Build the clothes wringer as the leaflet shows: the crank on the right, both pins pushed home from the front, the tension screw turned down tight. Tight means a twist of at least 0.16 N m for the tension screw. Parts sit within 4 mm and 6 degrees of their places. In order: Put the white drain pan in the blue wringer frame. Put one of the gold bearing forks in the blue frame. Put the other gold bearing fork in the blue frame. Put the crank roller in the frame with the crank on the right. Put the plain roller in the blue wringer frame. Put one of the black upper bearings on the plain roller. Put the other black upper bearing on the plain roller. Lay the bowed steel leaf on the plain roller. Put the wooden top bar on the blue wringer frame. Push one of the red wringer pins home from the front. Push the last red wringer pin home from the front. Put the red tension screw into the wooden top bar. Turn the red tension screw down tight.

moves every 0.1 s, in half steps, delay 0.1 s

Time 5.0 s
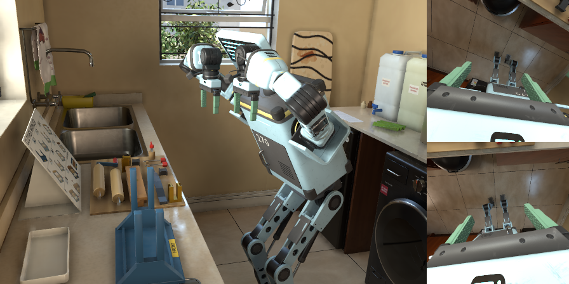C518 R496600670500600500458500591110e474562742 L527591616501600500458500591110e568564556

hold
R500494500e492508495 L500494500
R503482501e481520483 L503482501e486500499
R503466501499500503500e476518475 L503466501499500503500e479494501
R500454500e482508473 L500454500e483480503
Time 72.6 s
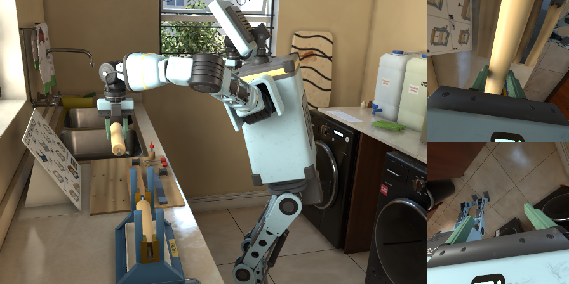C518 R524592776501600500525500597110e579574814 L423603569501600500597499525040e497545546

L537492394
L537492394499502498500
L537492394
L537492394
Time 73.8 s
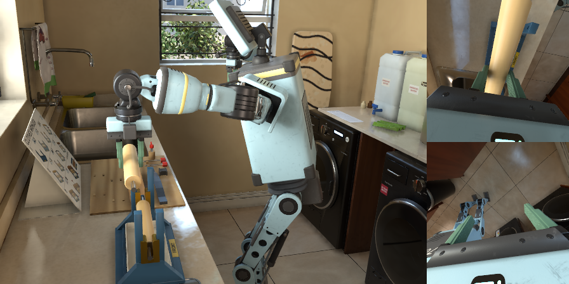C518 R524592775501600500525500597110e579573814 L447600502502600500598498522040e516559532

L535498402
L522518436497500499500
L509534472
L502524492
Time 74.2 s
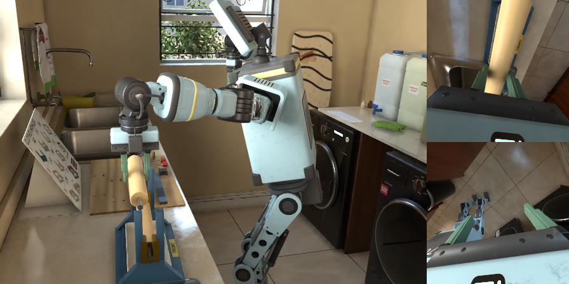C518 R524592775501600500525500597110e579573814 L452605488502600500598498522040e514562532

hold
hold
hold
L500498500
L502498508
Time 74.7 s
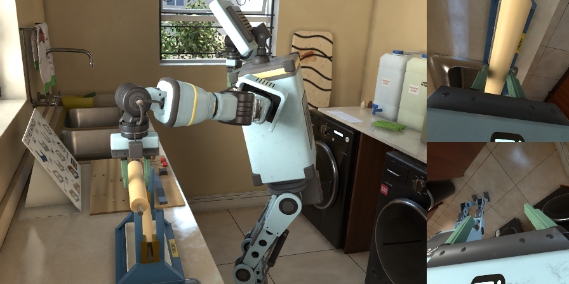C518 R524592776501600500525500597110e579573814 L453606488502600499598498522040e514563532

L505496525498502501500
L509494539
L513496546497500499500
L513498541
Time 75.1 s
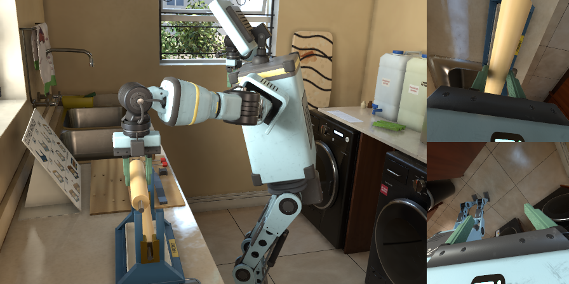C518 R524592775501600500525500597110e579573814 L453606494502600498598499521040e522561530

L510498533497500499500e527474503
L507510524
L504534511
L501552502
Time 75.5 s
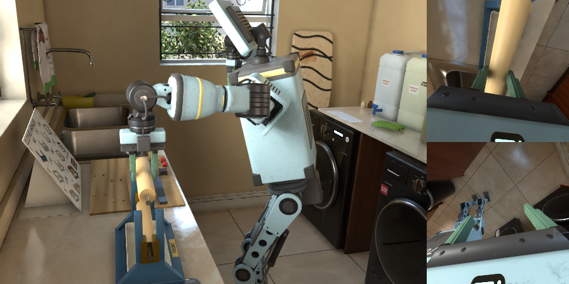C518 R524592776501600500525500597110e579573814 L455608500502600496598499521040e526558530

L500558500
L498556501
L499548503
L501538502
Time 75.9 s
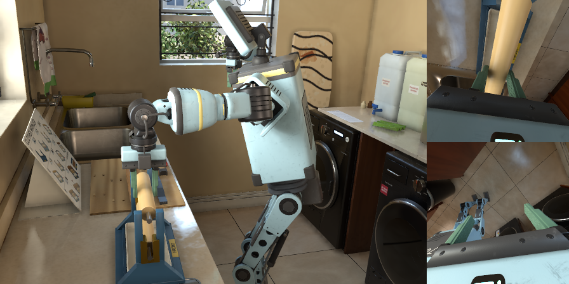C518 R524592775501600500525500597110e579573814 L455621500502600496598499521040e527560530

L501526502
L499514503
L500506507
L500504507503500501500
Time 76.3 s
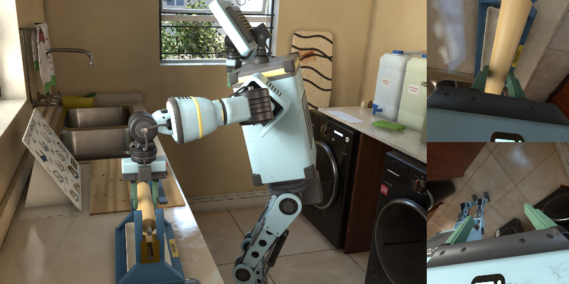C518 R524592775501600500525500597110e579573814 L455626501502600496598499521040e527561529

L500510504505500501500
L500516500505500501500
L501520497
L501516497
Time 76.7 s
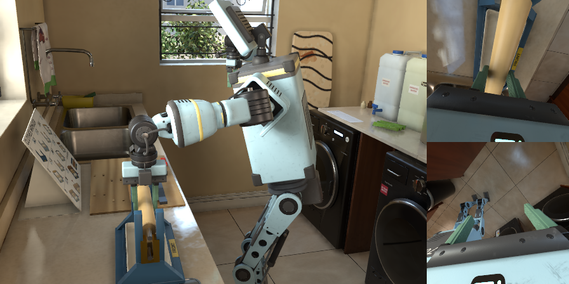C518 R524592775501600500525500597110e579573814 L455630501501600499598499521040e526563529

hold
hold
L501502502501500502518
hold
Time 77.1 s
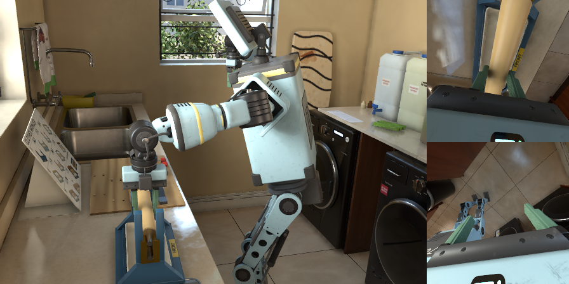C518 R524592776501600500525500597110e579573814 L455632501501600499598499521040e526563529

hold
L500500500
L500494500
L500470500
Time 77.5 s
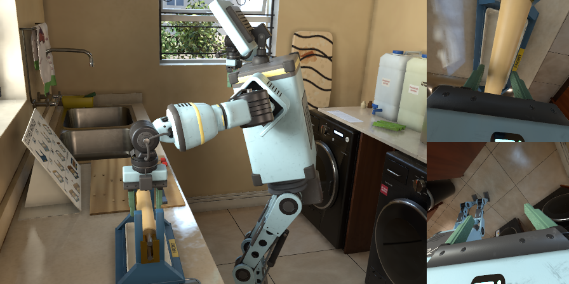C518 R524592776501600500525500597110e579573814 L455632501501600500598499521058e526563529

L500438500
L500412500
L500396500
L499392505502500499500
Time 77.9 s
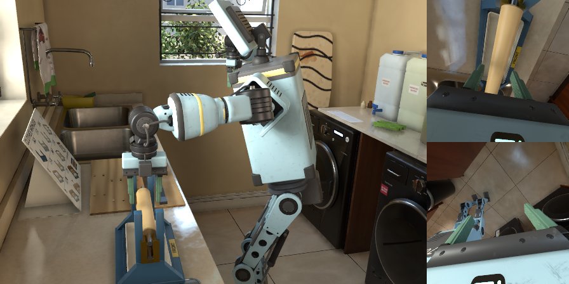C518 R524592776501600500525500597110e579573814 L455617501501600500598499521058e527560530

L496394516
L490414546504500500500
L482440576507500500500e494472510
L478480597509502499500e502470511
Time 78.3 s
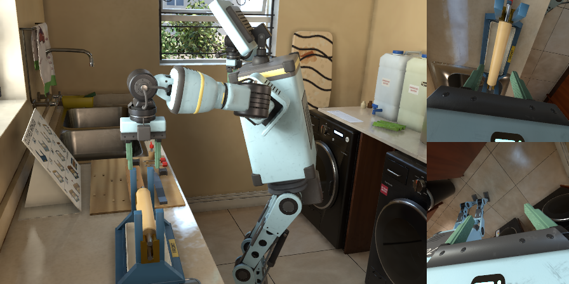C518 R524592776501600500525500597110e579573814 L453596508500600502598499521058e525555531

L476512605510502501497e502488503
L477532607511502503500
L476542605511502503500
L476544605513502502500
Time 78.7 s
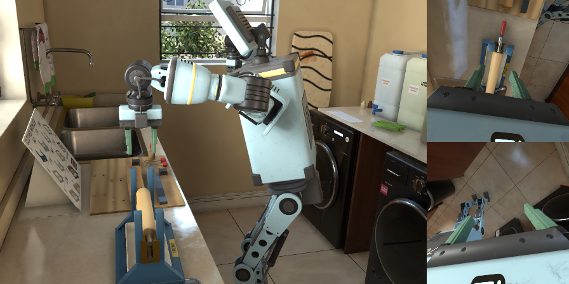C518 R524592776501600500525500597110e579573814 L448599530500600509598499520055e525555531

L476544605512502500500
L477542607510500501500
L476542605511500503500
L478542604511502503500
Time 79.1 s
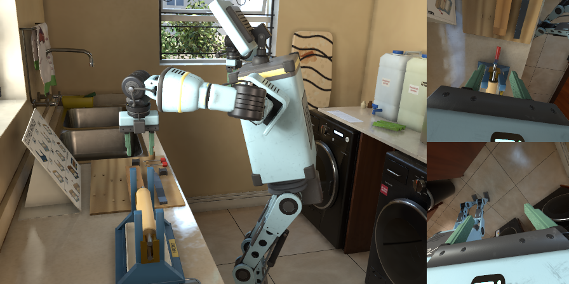C518 R524592776501600500525500597110e579573814 L443608553499599516598498519055e519562531

L478542604510502501497
L479540601510502501500
L478540597511502503500e436620514
L478540599511500503500e435620527
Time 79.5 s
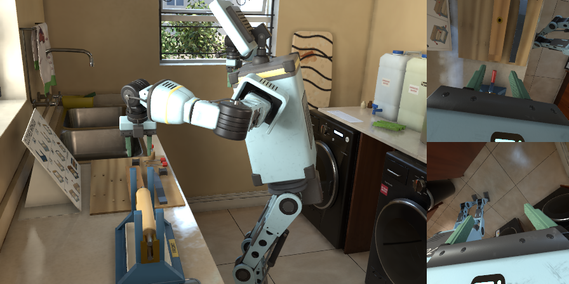C518 R524592776501600500525500597110e579574814 L439617575498597523598498518052e507582532

L476540605510500501500e433604540
L476538605508502502500
L478542604508502502500
L478542604510502501500
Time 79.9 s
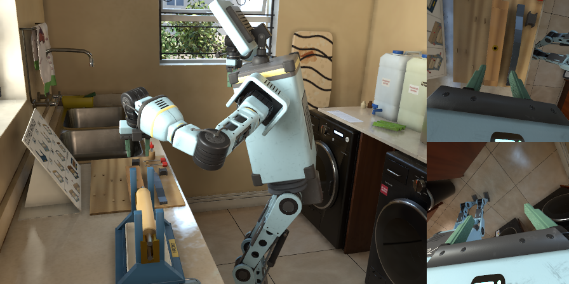C518 R524592776501600500525500597110e579573814 L434626598497595530599498516052e493601541

L477540602511502503497
L477542602511502503497
L478540604510500501500
L478540604510500501500
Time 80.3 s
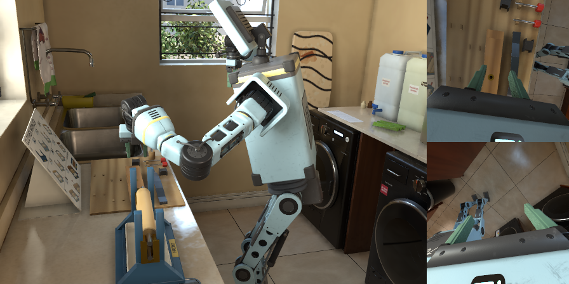C518 R524592776501600500525500597110e579573814 L429635620496593537599498515049e483613554

L477540602509502504500
L479540601509502504500
L480540603511502503500
L479540601510500501500
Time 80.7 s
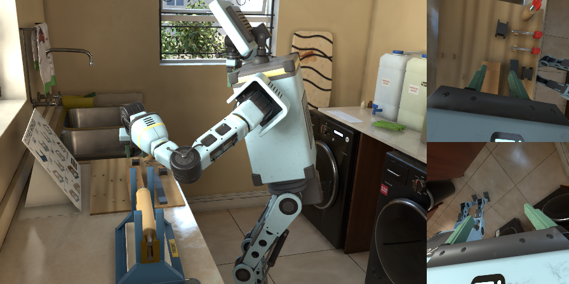C518 R524592776501600500525500597110e579573814 L424643643495590543599498514049e476622569

L478538597508500502500
L482530576507500503500
L488520554505500501500
L493510527
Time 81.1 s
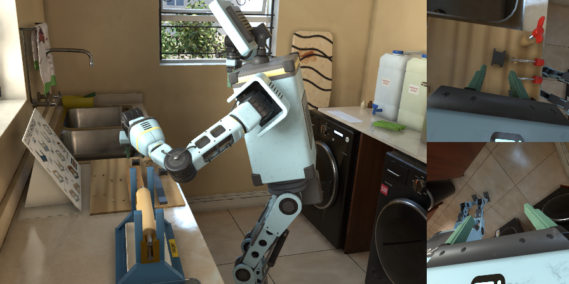C518 R524592776501600500525500597110e579573814 L420651662495588548599499513049e472626582

hold
L500502500501500502500
hold
hold
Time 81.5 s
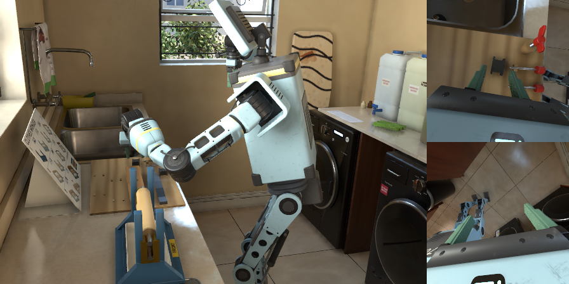C518 R524592776501600500525500597110e579573814 L420652664494587549599499513049e472627582

L500512500500498500500
L501526502502496499500
L501532502
L498526501
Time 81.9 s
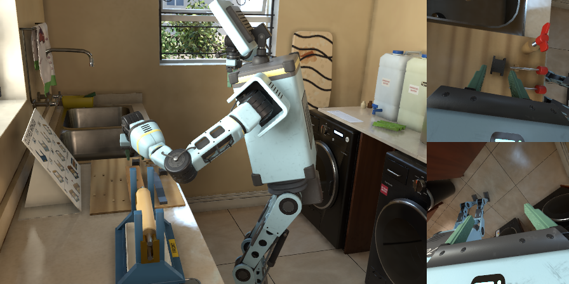C518 R524592776501600500525500597110e579573814 L420655664494587549599498515049e474629582

L500516500
L500504500
hold
L500498500500500500460
L500500500500500500460
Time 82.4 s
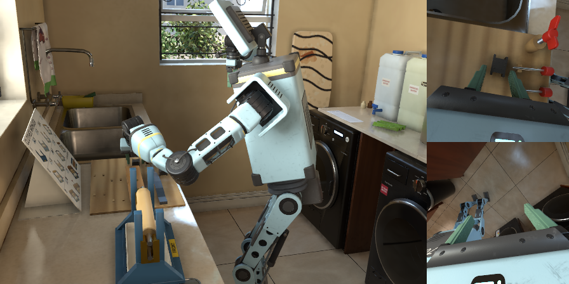C518 R524592776501600500525500597110e579573814 L420658664494587549599499515049e474629582

L500500500500500500460
L500500500500500500467
hold
hold
L500474500
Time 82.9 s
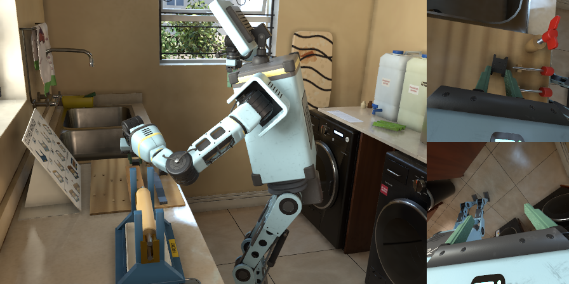C518 R524592776501600500525500597110e579573814 L420658664494587549599498515030e474629582

L500446500
L499418498
L501404497
L504396486500498500500
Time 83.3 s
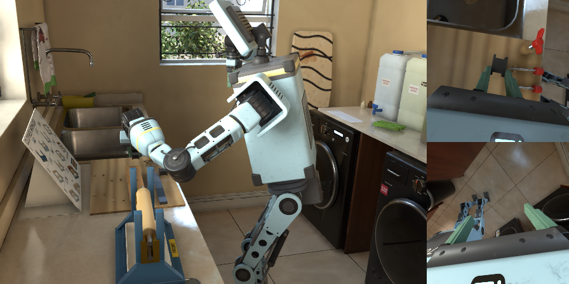C518 R524592776501600500525500597110e579573814 L420645664494587549599499515030e470623583

L506402471500492500500
L513420443500486500500
L519440419500480500500
L522462403499478498500
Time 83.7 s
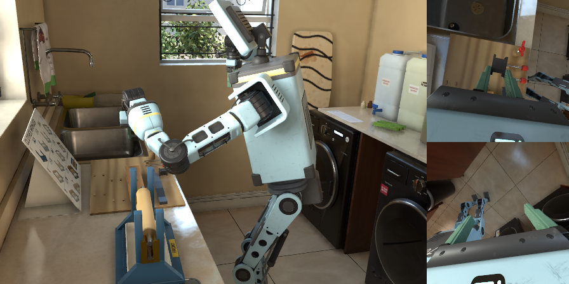C518 R524592776501600500525500597110e579573814 L422625655489587549597499523030e470617575

L522478396499476498500
L523484393500474500500
L526484394500474500500
L526482394499476498500
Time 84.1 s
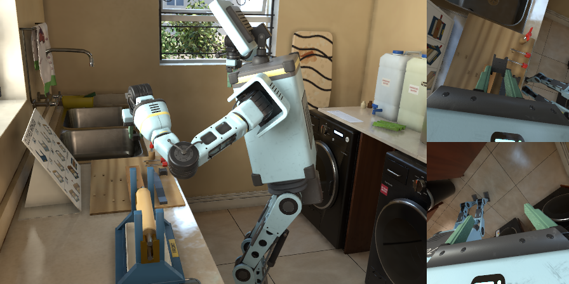C518 R524592776501600500525500597110e579573814 L426620632480587546591499541030e482613556

L522482396501476497500
L521484402502476499500
L521486411500478500500
L519486419500480500500e568464450
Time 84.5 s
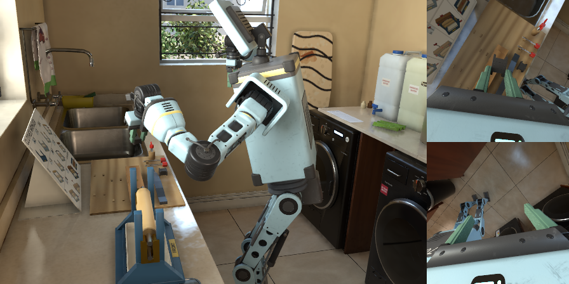C518 R524592776501600500525500597110e579573814 L431616610473587542582498557030e498603539

L516486425499482498500e553492471
L514488426499482498500
L518486417498480501500
L522486403498476501500
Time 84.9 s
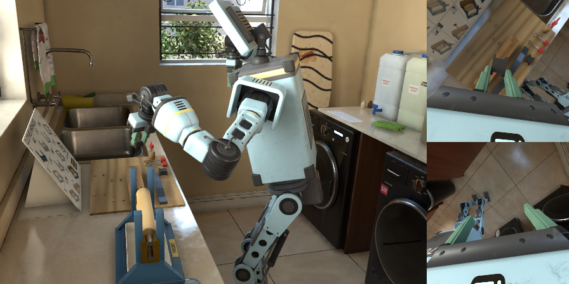C518 R524592776501600500525500597110e579574814 L435613593467587538573498568030e509606535

L524486395499474498500e541538499
L525486392499474498500e549512489
L525484392499474498500e554496485
L525484392499474498500e551486484
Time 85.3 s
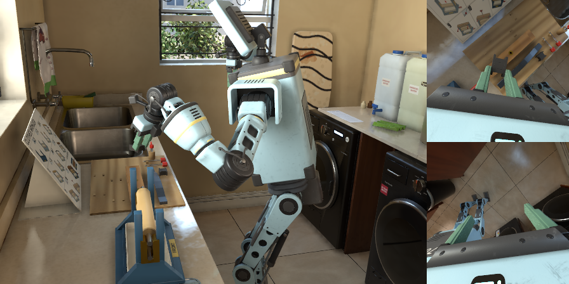C518 R524592776501600500525500597110e579573814 L441610571461587531559498581030e519611534

L525486392499474498500e549484485
L525486392500474500500e544484488
L525484392500474500500e541486490
L525484390499474498500e534484491
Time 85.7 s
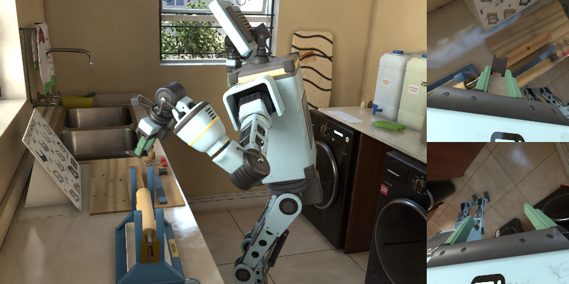C518 R524592776501600500525500597110e579574814 L446606547456587523543498590030e529607531

L525484390499474498500e530480492
L525484390500472500500e533480492
L527486389500472500500e524478493
L527486389500474500500e518480494
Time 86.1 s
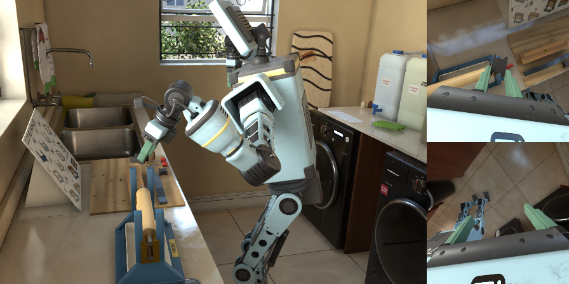C518 R524592776501600500525500597110e579573814 L452602524453587513524498597030e535603529

L527486389500474500500e513478495
L526486391499472498500e504478495
L528484390499472498500e494474494
L527486389499472498500
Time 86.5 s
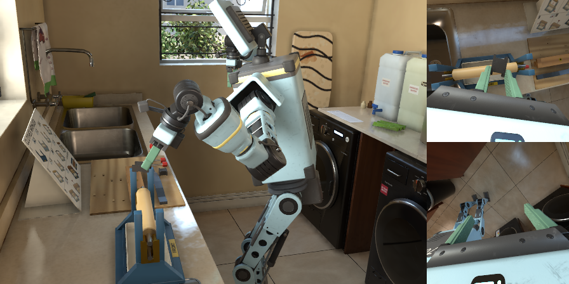C518 R524592776501600500525500597110e579573814 L458598500452587504505498600030e535597528

L529486388498472501500
L529484388498472501500
L525504401499476498500
L521534422499480498500
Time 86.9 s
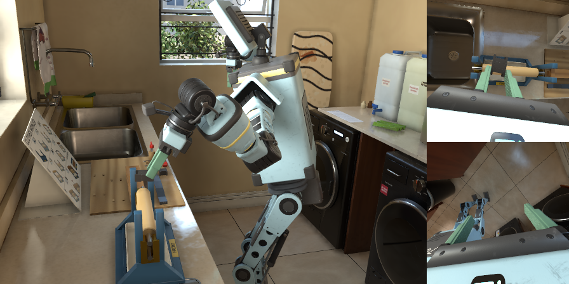C518 R524592776501600500525500597110e579573814 L464594477451587495486498599030e530591527

L516554449499486498500
L509556476
L503540493
L502520499
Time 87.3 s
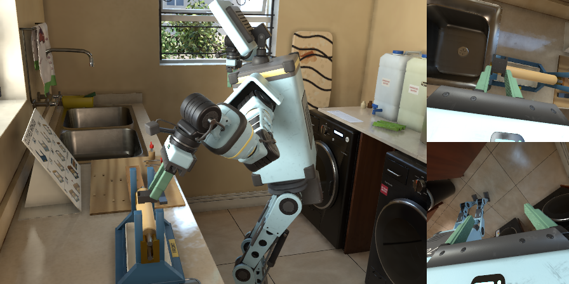C518 R524592776501600500525500597110e579574814 L467605468453588491478499598030e532594528

hold
hold
hold
hold
L503506498498498501500
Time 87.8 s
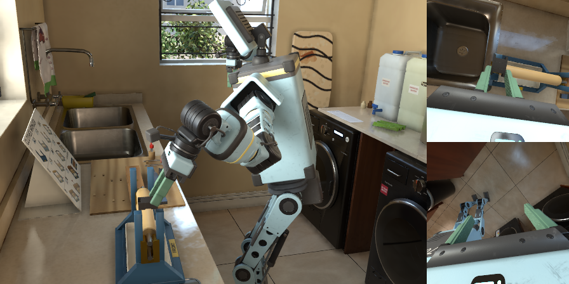C518 R524592776501600500525500597110e579573814 L467606468453588491478499598030e532594528

L505512497
L503516498499498503500
L500516500e513504499
L500520500500500500500
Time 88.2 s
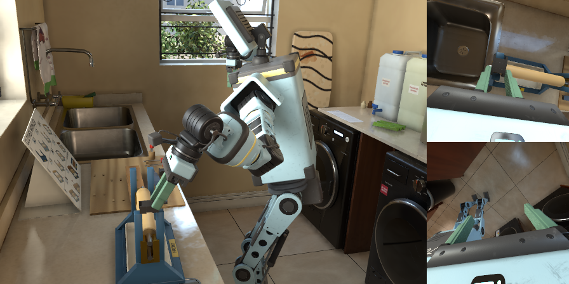C518 R524592776501600500525500597110e579573814 L467609468452587489477499597030e535596528

L500524500
L500538500
L500546500
L500550500
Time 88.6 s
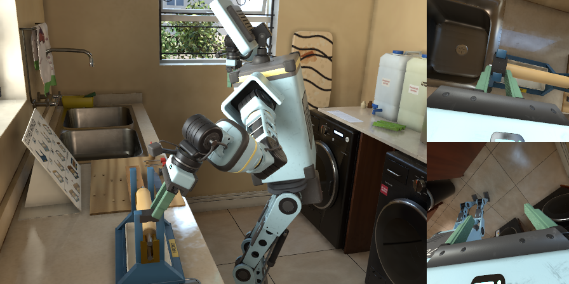C518 R524592776501600500525500597110e579573814 L467617468453587489477500597030e537599529

L500548500
L500540500
L498526501
L500514500
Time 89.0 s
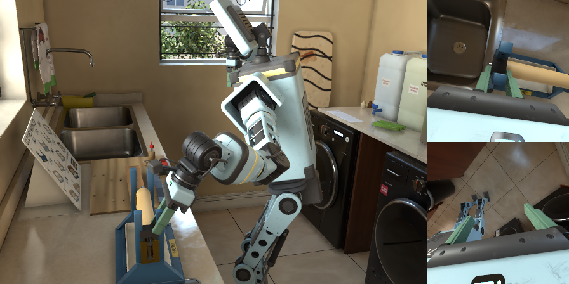C518 R524592776501600500525500597110e580573814 L467625468452587489477499597030e539603530

hold
hold
hold
L500498500500500500513
hold
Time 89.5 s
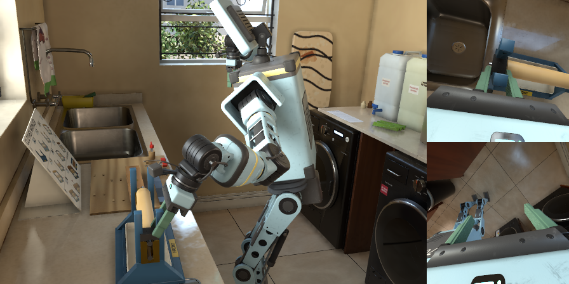C518 R524592776501600500525500597110e580573814 L467626468452587489477499597031e539603530

L500500500
hold
L500484500
L500454500
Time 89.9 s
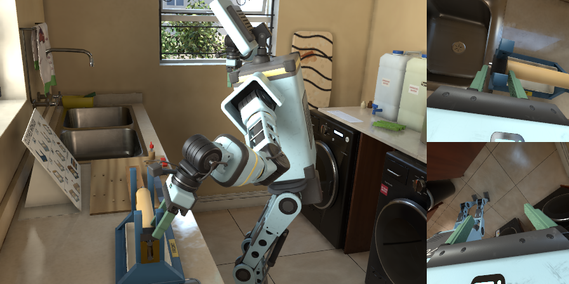C518 R524592776501600500525500597110e579573814 L467626468452587489477499597043e539603529

L500424500
L500404500
L498394508500502500500
L497394523500506500500
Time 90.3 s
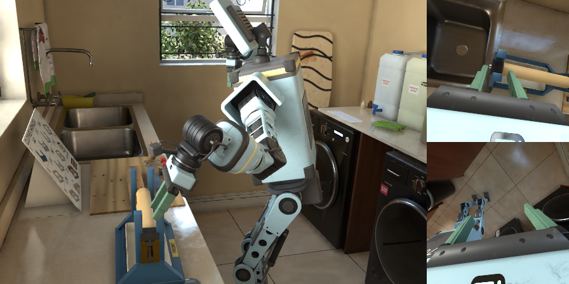C518 R524592776501600500525500597110e580573814 L467608468452587489477499597043e533595528

L495414550499512498500
L491446582499522498500e508498498
L490480604500528500500e526518501
L489508611502530499500e543524502
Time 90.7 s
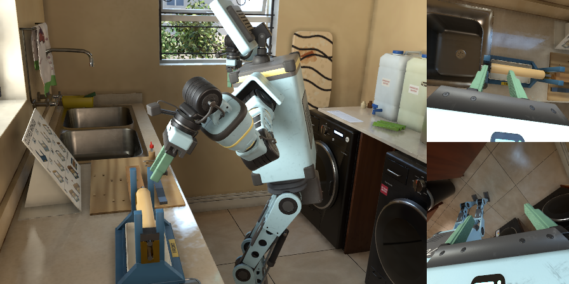C518 R524593776501600500525500597110e579574814 L465592481452587495489500599043e534593527

L488520614503530501500e550520503
L488528614502530499500e545522506
L489530616502530499500e537516504
L489528616502532499500e531512505
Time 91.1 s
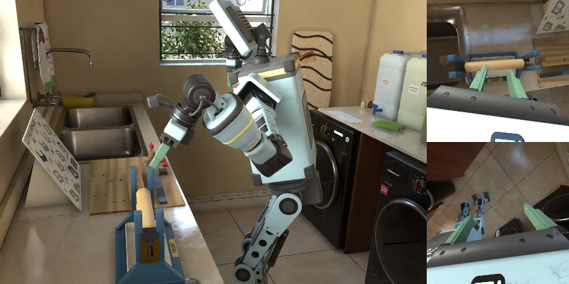C518 R524592776501600500525500597110e579573814 L463596505451587505510500599043e543597528

L491526615503532501497e519514505
L491526615503530501500e512514505
L489526616502530499500
L489526616502532499500
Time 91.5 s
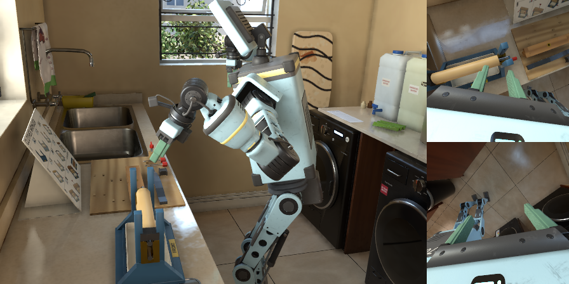C518 R524592776501600500525500597110e579573814 L460601529454587516532500595040e546599529

L492526616503532501500
L491526615503530501500
L491526615502530499500
L492526616502530499500e476484495
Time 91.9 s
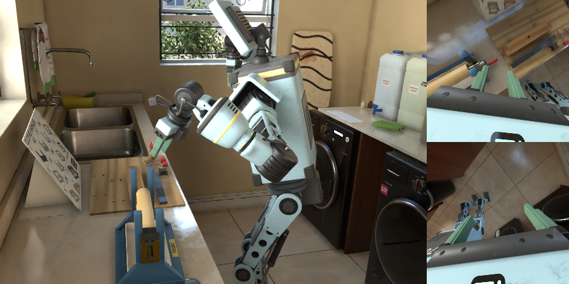C518 R524592776501600500525500597110e579573814 L458606554459587526552500585040e542600529

L493526613502530499500
L493526613502530499500
L493524613503530501500
L493526613503530501500
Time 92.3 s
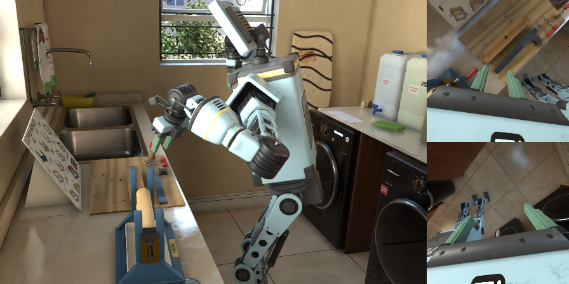C518 R524592776501600500525500597110e579574814 L456611578466587534570499572040e534596528

L493526613503530501497
L492524612502530499497
L492524612502530499500
L495524612502530499500
